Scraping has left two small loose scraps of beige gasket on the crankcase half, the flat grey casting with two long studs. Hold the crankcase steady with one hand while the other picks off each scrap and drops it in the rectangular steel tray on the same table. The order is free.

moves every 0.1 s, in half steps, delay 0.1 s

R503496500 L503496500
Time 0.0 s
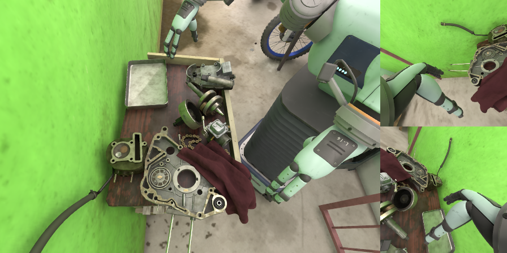C562 R498596368500600500428500430080t513490603i518589604m503590605e552541448 L546582272500600500571500570081t513510603i518411604m503410605e623553245

Rm500499500
Ri498500500m500484499
Ri496500500m500463488 L504498501
Ri496500500m501452468
Ri497500500m502463463
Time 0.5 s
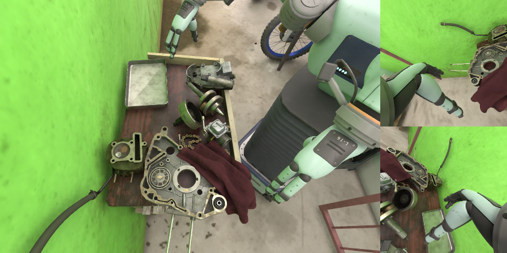C562 R498596368500600500428500430078t513490603i516589604m503573604e552541448 L546582272500600500572500570081t513510603i518411604m503410605e623553245

Rm501483472
Rm501496487
Rm500498494
Rm500500496 Lm500501500
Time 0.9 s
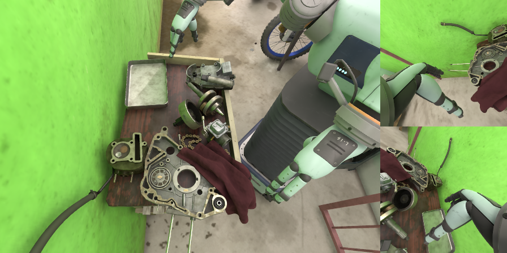C562 R498596368500600500428500430061t513490603i513589604m505537566e552541448 L546582272500600500571500570081t513510603i518411604m503410605e623553245

R503502487496492502500t500506501i500495501m500500497 L498504499500508503500t500498501i500503501
R505508467490482505500t500511501i500489501 L494514498499522504500t500491503i500506502m500503501
R506516441488474505500t500512501i500488501 L490526497499530504500t500498501i500502501m500503500
R507524421486472507500t500513500i500487500 L484536494498532506500t500494501i500504501m500502500
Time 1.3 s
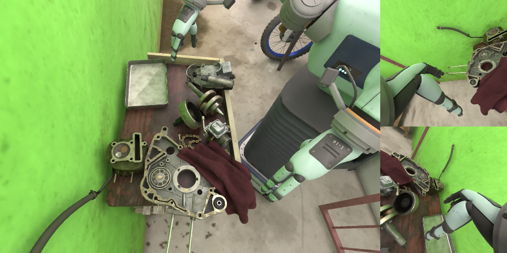C562 R499597365499600497433497426052t513495604i513583605m505537563e550542447 L545584272499600500577501564081t513508604i518413605m503412605e623556244

R506528410486472507500t500512500i500487500 L480544493499534507500t500485502i500511502m500506500
R506530405486472507500t500512500i500488500 L475550495500534506500t500499500i500499500m500500499
R507530403484472507500t500503500i500498500 L475556495499534504500t500493501i500501500m500503500
R507530403484472507500t500511499i500491499m500500498 L475558495498532506500t500509499i500492498m500499500
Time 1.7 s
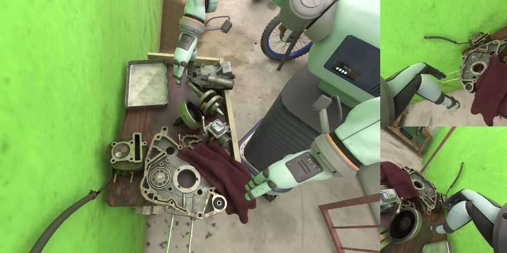C562 R499604345496599487451487414030t513509605i513567605m505537563e535549440 L540594271495600500590505543065t513497606i518424608m503416605e624571241

R507530403486472507500t500501500i500497500m501500500 L474556493499532507500
R507530403486472507500t500503500i500496500m500500501 L474556493499532507500
R505530402484472507500t500504500i500496500m500500501 L474556493499534507500
R505530402484472507500t501516497i501484497m500500498 L474558493499534507500
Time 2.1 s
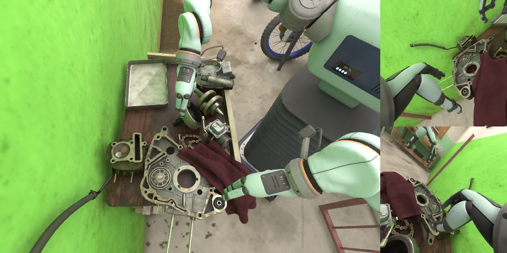C562 R500611323496597475471475407022t513515604i513562605m506536562e520559427 L533607269491600501598509519075t513505605i518419607m503416605e624585241

R504530403485472508500t500502500i500498500m500500499e455556417 L474556493499532507500
R504530403485472508500i500504501m500500501 L475554495499532504500
R506530405488478505500i499509501m500500501 L478548495499532504500
R504528409492488503500 L483538496499534507500
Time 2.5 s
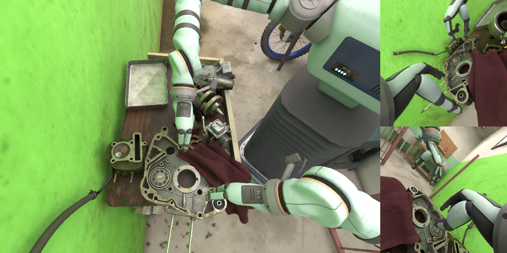C562 R501619299499593463495463407015t513519604i513559605m505536562e511572410 L526621268488599503599513491076t513506604i518418607m503416605e624596243

R506522426 L487532497499534507500
R506514444t500499500 L491522498499532507500
R503506466499500502500 L496512499498524506500
L500502500
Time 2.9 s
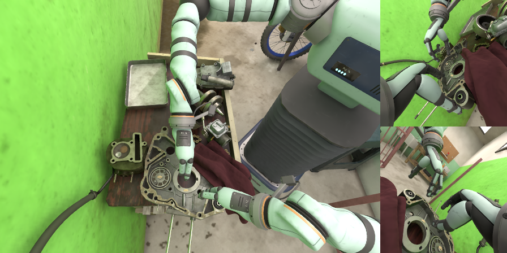C562 R501624284500592461499461408019t513517604i513562605m505537562e507580395 L523628267484599506593517468076t513506604i518418606m503416605e623601246

hold
hold
R503498500
hold
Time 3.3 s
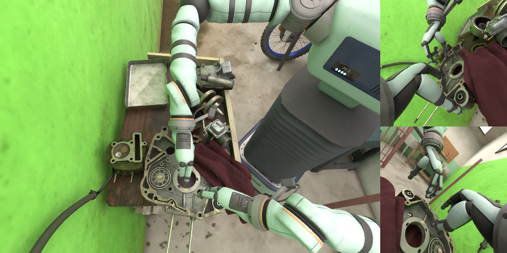C562 R501624283500592461499461408019t513517604i513562605m505537562e507581394 L522629267483598506592518465076t513506604i518418606m503416605e622602247

hold
L506494500
hold
hold
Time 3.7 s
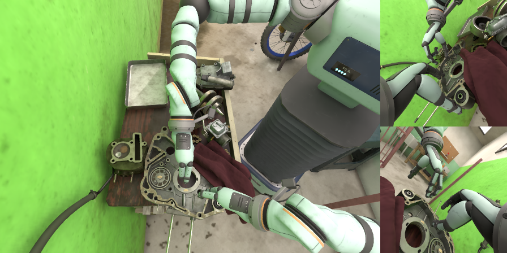C562 R501625283500592461499461408019t513517604i513562605m505537562e507581394 L523629267483598506592518465076t513506604i518418606m503416605e622602246

Rt500501500i500501500 L504500501t500499500i500496499
R505502497t500505500i500495500 L503516500t500495500i500499499m500505500
R505510494i500490500 L500534500
R502514491t500505500 L502544501t500496500i500501499
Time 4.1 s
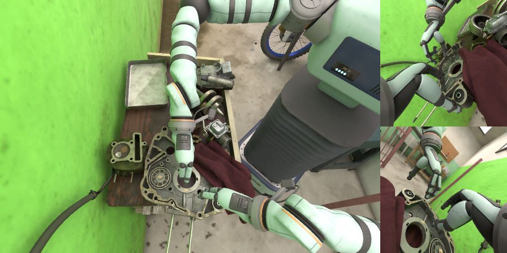C562 R501625283500592461499461408018t513518604i513561605m505536562e507581393 L523630267483598506592518465075t513504605i518417606m503416605e623603247

R503518490t500504500i500496500 L502546501t500496500i500503500m500505500
R503520490t500504500i500498500 L503542500t500495500i500504500m500505500
R503520490t500504500 L503532500500500500500i500504500m500505500
R503520490t500503499i500496499 L503518503t500496500i500504500m500505500
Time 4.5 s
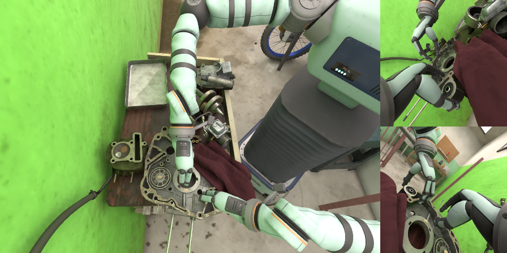C562 R501630280500592461499461408008t513524604i513553605m505536562e507584391 L522640267483598506592518465065t513499605i518420606m504423605e623608249

R503518490t500501500i500499500 L503504503t500496500i500504500m500505500
R504512493t500504499i501496499 Lt500496500i500504500m500502500
R504508495t501510497i502491497m500500498 Lt500496500i500504500m500499500
Rt500501500i500499500m499500500 Lt500501500i500504500
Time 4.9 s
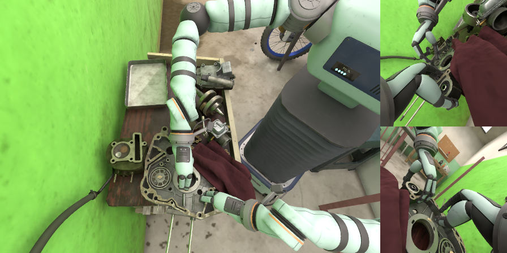C562 R501634278500592461499461408003t513528604i513550605m505536562e508587388 L522643267484598506592517465056t513495605i517425606m504426606e623609250

Rt500497501i499504501m500500501 Lt500497500i500501500m500502500
Rm500500501 Lt500489499i500506500m500505499
Ri499504501 Lt501480498i500511500m500508499
Lt501479498i500513500m500508499
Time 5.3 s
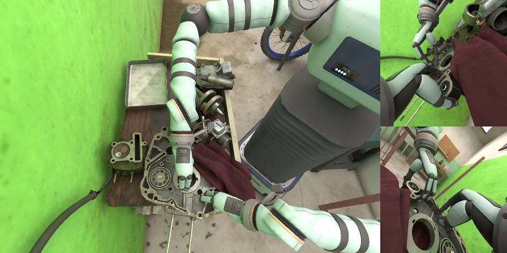C562 R501635278500592461499461408004t513527604i513551605m505537562e508588388 L522643267484598506592517465054t513493604i518427606m503427605e623609250

Lt501478497i500514499m500509499
hold
Lm500509499
R506496500
R507494501
R509492502
hold
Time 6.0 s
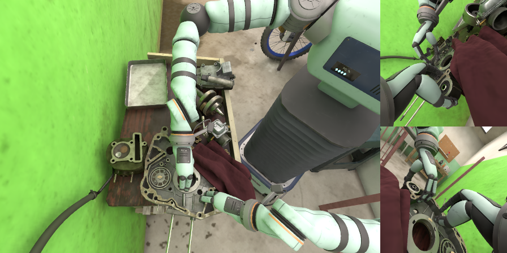C562 R501635278500592461499461408005t513527604i513552605m505537562e508588388 L522643267484599506592517465053t513492605i518427606m503427605e623609250

hold
R504500498
R503510497
R500522497
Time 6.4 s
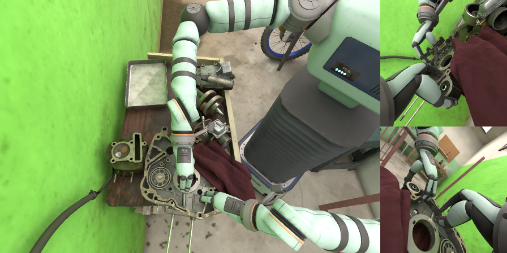C562 R502635278500592461499461408005t513527604i513552605m505537562e508588388 L522643267484599506592517465053t512492605i518427606m503427605e623609250

R500528497500502500500
R501528498
R503520500
R504512501
